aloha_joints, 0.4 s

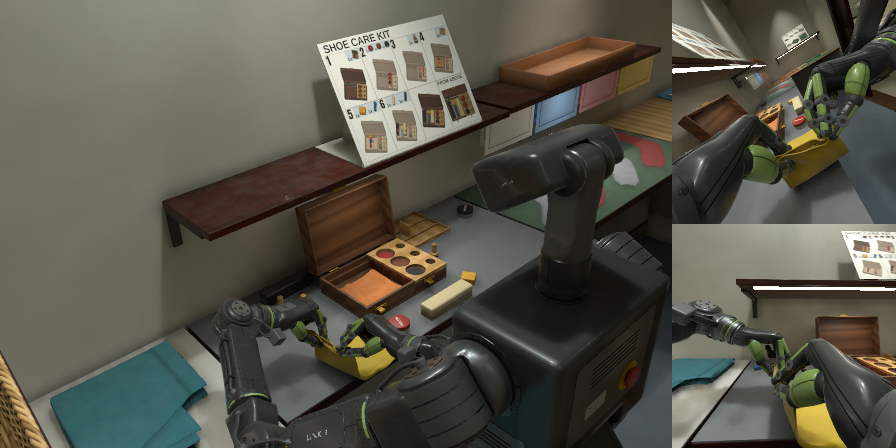R joints 27 16 -74 120 -45 -75 106, 427 75 103, 64 53 -56, 76 -33 56, 0, tips 14 37 125, 25 45 124, 7 50 126, -10 43 56, -22 42 51. L joints 49 29 -38 75 105 -78 -57, 502 76 82, -13 -43 -89, -10 90 -42, 0, tips 16 -37 125, 25 -48 125, 8 -48 126, -10 -43 56, -22 -42 51. Torso joints 376. Base. Camera -331 658 913, 69 -54 -48, -64 -77 -6
[0.848, 0.500, -0.672, 1.316, 1.830, -1.356, -0.998, 0.00, 0.016, -0.037, 0.125, 0.025, -0.048, 0.125, 0.008, -0.048, 0.126, -0.010, -0.043, 0.056, -0.022, -0.042, 0.051, 0.475, 0.272, -1.295, 2.101, -0.787, -1.303, 1.842, 0.00, 0.014, 0.037, 0.125, 0.025, 0.045, 0.124, 0.007, 0.050, 0.126, -0.010, 0.043, 0.056, -0.022, 0.042, 0.051, 0.376, 0.000, 0.000, 0.000]

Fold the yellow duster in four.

[0.979, 0.456, -0.819, 1.368, 1.675, -1.357, -0.834, 0.00, 0.017, -0.059, 0.116, 0.021, -0.038, 0.121, 0.005, -0.037, 0.120, -0.010, -0.044, 0.055, -0.022, -0.042, 0.051, 0.395, 0.316, -1.232, 2.161, -0.817, -1.325, 2.028, 0.00, 0.017, 0.058, 0.117, 0.021, 0.038, 0.121, 0.005, 0.039, 0.120, -0.010, 0.043, 0.056, -0.022, 0.042, 0.052, 0.375, 0.000, 0.000, 0.000]
